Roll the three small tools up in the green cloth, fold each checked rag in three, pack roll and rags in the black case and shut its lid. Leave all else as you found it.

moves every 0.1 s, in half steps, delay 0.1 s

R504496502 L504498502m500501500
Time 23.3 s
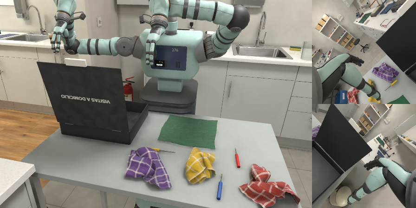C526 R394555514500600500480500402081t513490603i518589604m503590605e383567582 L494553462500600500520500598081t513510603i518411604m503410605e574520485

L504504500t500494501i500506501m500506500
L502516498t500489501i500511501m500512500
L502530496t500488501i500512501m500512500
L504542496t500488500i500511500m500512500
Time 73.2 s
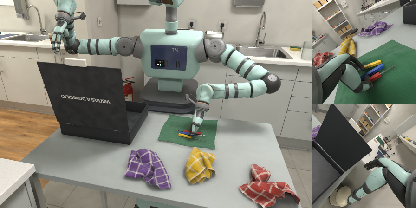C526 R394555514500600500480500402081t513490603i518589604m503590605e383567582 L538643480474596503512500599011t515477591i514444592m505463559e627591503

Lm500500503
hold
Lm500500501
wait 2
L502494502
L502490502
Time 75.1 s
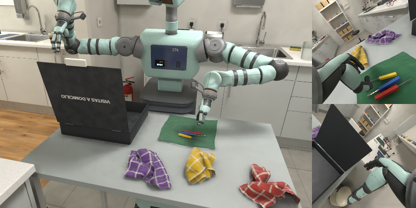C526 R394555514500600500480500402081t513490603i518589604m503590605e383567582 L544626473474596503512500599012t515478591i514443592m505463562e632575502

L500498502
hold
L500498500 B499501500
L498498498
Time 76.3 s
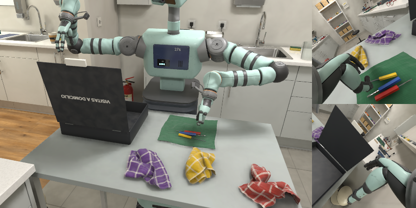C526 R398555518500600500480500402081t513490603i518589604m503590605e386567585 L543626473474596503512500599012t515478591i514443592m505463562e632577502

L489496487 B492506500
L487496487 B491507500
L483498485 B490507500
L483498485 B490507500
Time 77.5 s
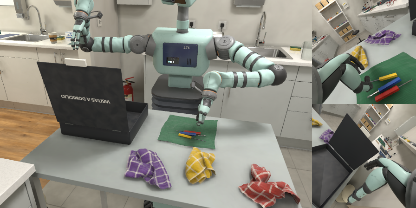C526 R412555530500600500480500402081t513490603i518589604m503590605e400567598 L543626473474596504512500599012t515478591i514443592m505463562e632581504

L479496479 B487510500
L477496479 B486510500
L477498481 B486510500
L477496481 B487509500
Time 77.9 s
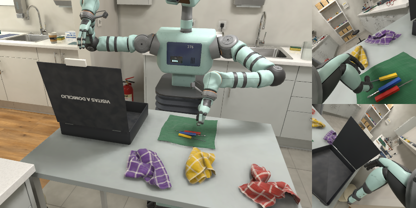C526 R417555535500600500480500402081t513490603i518589604m503590605e406567603 L543626473474596504512500599012t515478591i514443592m505463562e632583506

L477496479 B487509500
L477498479 B487510500
L477498481 B487510500
L479496481 B487509500
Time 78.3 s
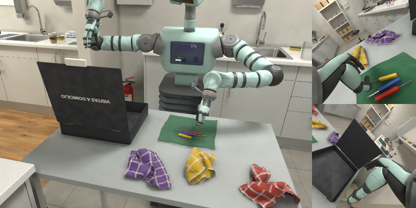C526 R423555540500600500480500402081t513490603i518589604m503590605e411567608 L543626472474596504512500599012t515478591i514443592m505463562e631583508

L479496481 B487509500
L479496481 B487509500
L479496483 B488509500
L481498483 B488509500
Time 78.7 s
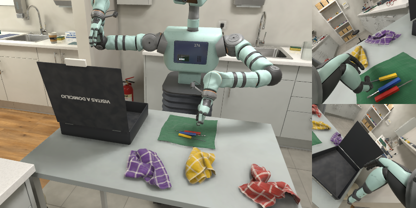C526 R428555545500600500480500402081t513490603i518589604m503590605e416567612 L543626473474596504512500599012t515478591i514443592m505463562e631584511

L483498481 B489508500
L483496483 B489508500
L483496485 B490508500
L485498487 B490507500
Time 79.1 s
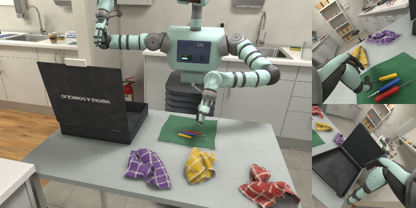C526 R432555549500600500480500402081t513490603i518589604m503590605e421567616 L543626472474596504512500599012t515478591i514443592m505463562e630584514

L485498487 B491506500
L485496487 B491506500
L487496487 B492506500
L491496489 B493505500
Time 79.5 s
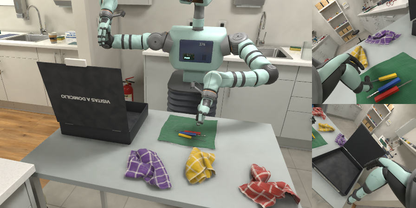C526 R436555552500600500480500402081t513490603i518589604m503590605e424567620 L543626472474596503512500599012t515478591i514443592m505463562e629584516

L492498492 B494505500
L492498492 B494505500
L492498494 B495504500
L494496496 B496503500
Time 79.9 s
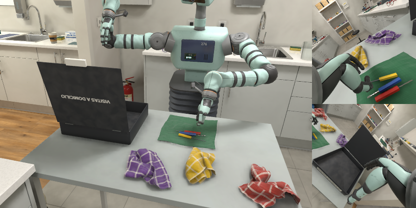C526 R439555554500600500480500402081t513490603i518589604m503590605e427567622 L543626472474596503512500599012t515478591i514443592m505463562e629584518

L496496496 B497502500
L498496496 B497502500
L498496498
hold
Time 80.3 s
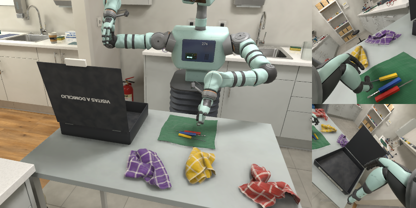C526 R439555555500600500480500402081t513490603i518589604m503590605e428567623 L543626472474596503512500599012t515478591i514443592m505463562e629584518

hold
hold
Li500499501m500500501
Lt500505506i500494507m500499508
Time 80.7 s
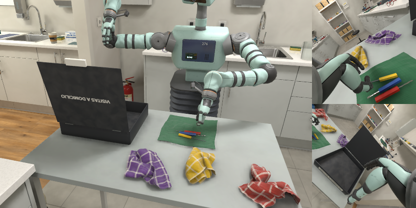C526 R439555555500600500480500402081t513490603i518589604m503590605e428567623 L543626472474596503512500599013t515478591i514443592m505463562e629584518

Lt500516513i500482513m499490528
Lt499526513i501476511m498466540
Lt499526506i504476504m499455532
Lt498516500i502487499m500462514
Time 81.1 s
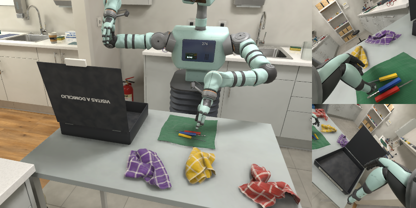C526 R439555555500600500480500402081t513490603i518589604m503590605e428567623 L543626472474596503512500599065t514503605i515416605m504435603e629584518

Lt499508498i503494499m500476502
hold
hold
Lm500498500
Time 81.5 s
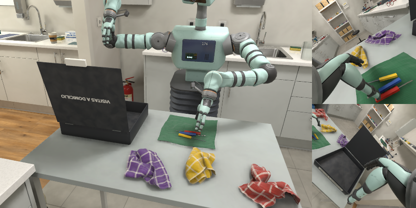C526 R439555555500600500480500402081t513490603i518589604m503590605e428567623 L543626472474596503512500599081t513511603i518410604m504411605e629584518

hold
R506498498500496502500
R513502491500488502500
R519508483498478502500e500502492
R527512476498470504500e501502490
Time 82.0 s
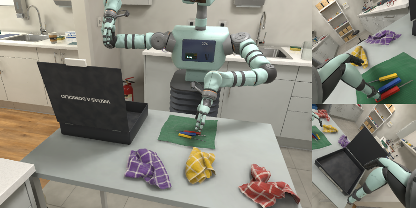C526 R441556554499600500486500401081t513490603i518589604m503590605e428567622 L543626472474596503512500599081t513511603i518410604m504410606e629584519

R538516468496460504500e499510486
R550518461492452502500e499510480
R565520456488446497500e499512478
R581516453484440493500e499512476
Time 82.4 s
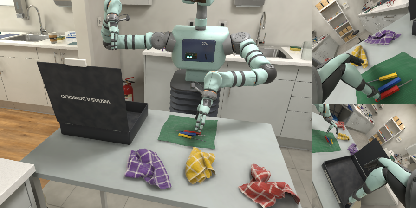C526 R450560545498600495519496402081t513490603i518589604m503590605e428568618 L543626472474596503512500599081t513511603i518410604m504410606e629584518

R597514452479436487500e502510468
R613508455475436476500e502514466
R625498461472438466500e502514466
R632488466471442454500e502516464
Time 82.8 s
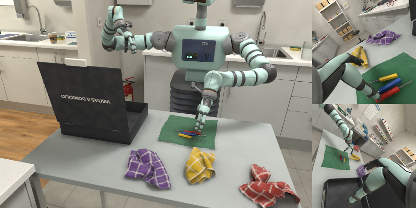C526 R473563534516597482560476424081t513490603i518589604m503590605e428570611 L543626472474596503512500599081t513511603i518410604m504410606e629584519

R632474470471452444500e504514460
R624460471474464434500e506514458
R612452471480478429500e509512454
R594452462492494427500e509510454
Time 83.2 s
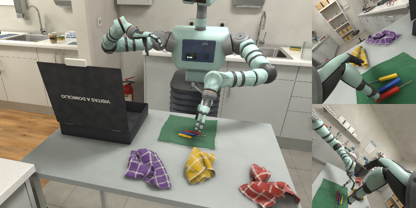C526 R502557527561576477561436453081t513490603i518589604m503590605e429571602 L543626472474596503512500599081t513511603i518410604m504410606e629584518

R573464446504510428500e513506451
R550480429514524435500e511504457
R523492409521540447500e515500451
R497496388524552459500e517496445
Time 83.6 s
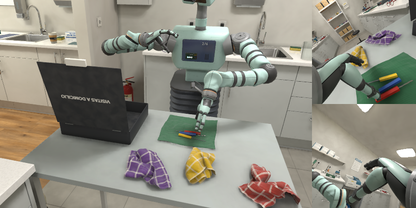C526 R517549513587539471518419445081t513490603i518589604m503590605e432571592 L543626472474596503512500599081t513511603i518410604m504410606e629584518

R479506381527560476500e522490441
R473528386535562490500e523484443
R474558404546558507500e525478445
R476578428551550519500e525476449
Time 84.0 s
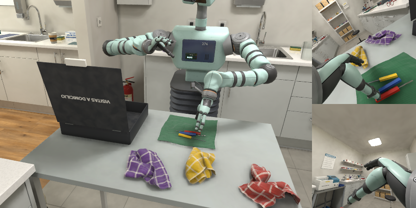C526 R512554486574537444478434428081t513490603i518589604m503590605e437567580 L543626472474596503512500599081t513511603i518410604m504410606e629584519

R481592453554542529500e525474453
R483594475556534535500e529470452
R484590497556524541500e526468459
R485580513554516543500e526470463
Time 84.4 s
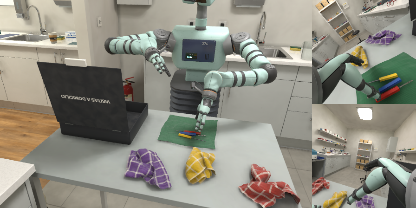C526 R506576477545573450467461414081t513490603i518589604m503590605e442562571 L543626472474596503512500599081t513511603i518410604m504410606e629584518

R486564525550510541500e524470469
R486552533546504539500e524474471
R488540535542500535500e522478475
R488528533534498528500
